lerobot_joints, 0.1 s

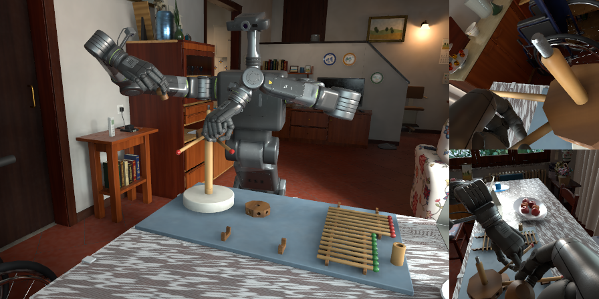R joints 99 44 -69 64 136 -94 -13, 490 -202 409, -51 40 -76, 53 84 8, 30, tips 14 25 125, 23 69 125, 6 69 125, -10 43 56, -22 42 51. L joints 90 27 -75 101 73 -69 25, 491 -11 249, 1 0 -100, -65 76 0, 0, tips 17 -37 106, 19 -56 107, 7 -45 63, -10 -43 56, -21 -40 53. Torso joints 271. Base. Camera 1423 279 476, -93 -27 -24, -28 96 1
{"right_j1.pos": 99.0, "right_j2.pos": 44.5, "right_j3.pos": -69.0, "right_j4.pos": 63.7, "right_j5.pos": 136.5, "right_j6.pos": -94.0, "right_j7.pos": -13.0, "right_grip.pos": 31, "right_thumb_x.pos": 14.2, "right_thumb_y.pos": 24.7, "right_thumb_z.pos": 124.5, "right_index_x.pos": 23.2, "right_index_y.pos": 69.2, "right_index_z.pos": 125.1, "right_middle_x.pos": 6.0, "right_middle_y.pos": 69.2, "right_middle_z.pos": 125.3, "right_ring_x.pos": -9.7, "right_ring_y.pos": 43.5, "right_ring_z.pos": 55.5, "right_little_x.pos": -21.9, "right_little_y.pos": 41.5, "right_little_z.pos": 50.9, "left_j1.pos": 89.6, "left_j2.pos": 27.1, "left_j3.pos": -75.3, "left_j4.pos": 101.1, "left_j5.pos": 73.4, "left_j6.pos": -69.4, "left_j7.pos": 24.6, "left_grip.pos": 0, "left_thumb_x.pos": 17.5, "left_thumb_y.pos": -36.7, "left_thumb_z.pos": 105.7, "left_index_x.pos": 19.1, "left_index_y.pos": -56.3, "left_index_z.pos": 107.4, "left_middle_x.pos": 6.7, "left_middle_y.pos": -45.4, "left_middle_z.pos": 62.5, "left_ring_x.pos": -9.9, "left_ring_y.pos": -42.9, "left_ring_z.pos": 56.3, "left_little_x.pos": -21.0, "left_little_y.pos": -40.0, "left_little_z.pos": 52.5, "t1.pos": 271.0, "forward.pos": 0.0, "left.pos": 0.0, "turn_left.pos": 0.0}

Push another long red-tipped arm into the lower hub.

{"right_j1.pos": 99.0, "right_j2.pos": 44.5, "right_j3.pos": -69.0, "right_j4.pos": 63.7, "right_j5.pos": 136.5, "right_j6.pos": -94.0, "right_j7.pos": -13.0, "right_grip.pos": 16, "right_thumb_x.pos": 15.2, "right_thumb_y.pos": 36.4, "right_thumb_z.pos": 122.1, "right_index_x.pos": 22.5, "right_index_y.pos": 64.1, "right_index_z.pos": 123.5, "right_middle_x.pos": 6.0, "right_middle_y.pos": 63.3, "right_middle_z.pos": 123.4, "right_ring_x.pos": -9.8, "right_ring_y.pos": 42.8, "right_ring_z.pos": 55.8, "right_little_x.pos": -21.5, "right_little_y.pos": 41.5, "right_little_z.pos": 50.9, "left_j1.pos": 89.4, "left_j2.pos": 27.2, "left_j3.pos": -75.6, "left_j4.pos": 101.8, "left_j5.pos": 72.5, "left_j6.pos": -69.7, "left_j7.pos": 26.3, "left_grip.pos": 0, "left_thumb_x.pos": 18.4, "left_thumb_y.pos": -41.4, "left_thumb_z.pos": 103.4, "left_index_x.pos": 19.6, "left_index_y.pos": -51.9, "left_index_z.pos": 104.8, "left_middle_x.pos": 6.8, "left_middle_y.pos": -44.6, "left_middle_z.pos": 63.1, "left_ring_x.pos": -10.0, "left_ring_y.pos": -43.1, "left_ring_z.pos": 55.9, "left_little_x.pos": -20.9, "left_little_y.pos": -40.7, "left_little_z.pos": 52.6, "t1.pos": 271.1, "forward.pos": 0.0, "left.pos": -0.1, "turn_left.pos": 0.0}
